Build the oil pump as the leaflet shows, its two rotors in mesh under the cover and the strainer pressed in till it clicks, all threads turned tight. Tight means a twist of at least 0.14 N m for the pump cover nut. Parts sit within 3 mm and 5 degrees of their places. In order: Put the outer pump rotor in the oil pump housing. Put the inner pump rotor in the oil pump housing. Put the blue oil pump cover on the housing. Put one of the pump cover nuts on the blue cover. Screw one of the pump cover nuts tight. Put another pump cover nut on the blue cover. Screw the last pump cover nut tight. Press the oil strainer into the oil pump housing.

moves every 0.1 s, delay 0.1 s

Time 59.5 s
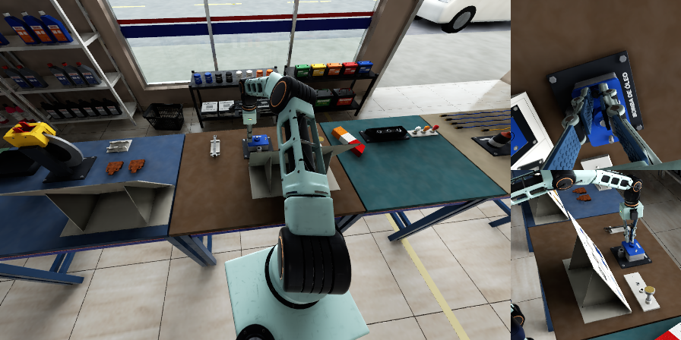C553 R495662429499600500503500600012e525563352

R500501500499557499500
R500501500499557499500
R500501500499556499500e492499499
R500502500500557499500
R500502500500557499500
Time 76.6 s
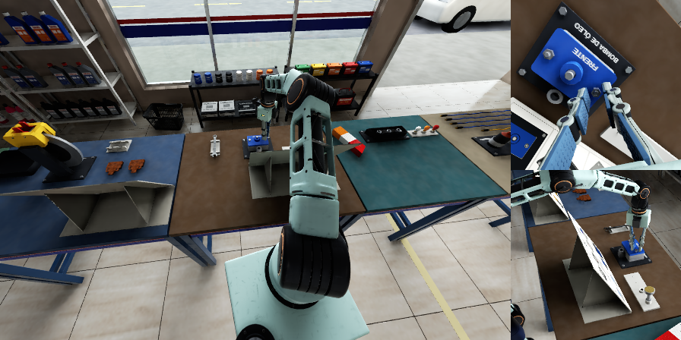C553 R516660432500600500537500593022e535561351

R500500500500441501500
R500500500501442500500
R500500500501442500500
R500500500500441500500
R500501500500441501500e509508501
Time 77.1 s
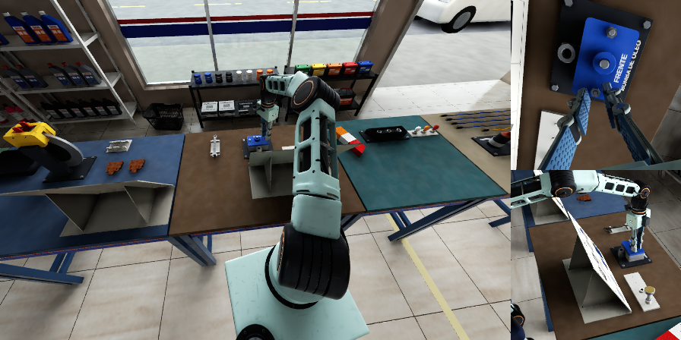C553 R517660432500600500425500566022e540565351

R500502500500441501500
R501504500501442500500
R500505500501446500500
R500503500500467500500
R500500500500488500500
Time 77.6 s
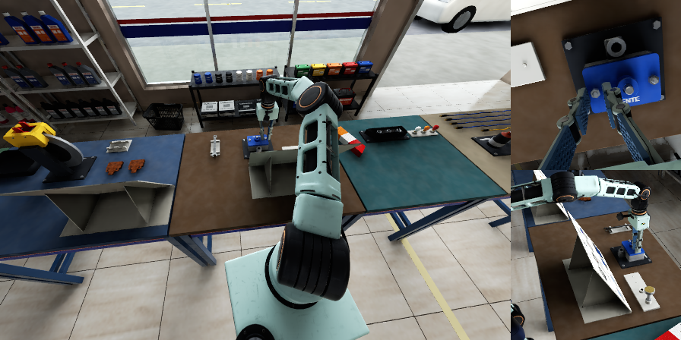C553 R517662432500600500402500478022e543568351

hold
R500500500
R501501500500501501478
hold
R500500500500500500500
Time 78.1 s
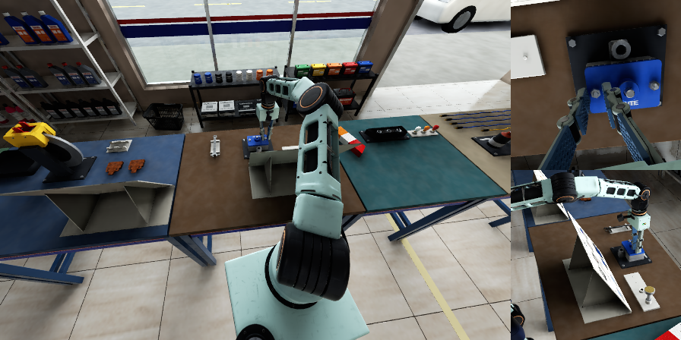C553 R517662432500600500403500475020e544568351

hold
hold
hold
R500500500500504500500
R499500500500525500500e500500500
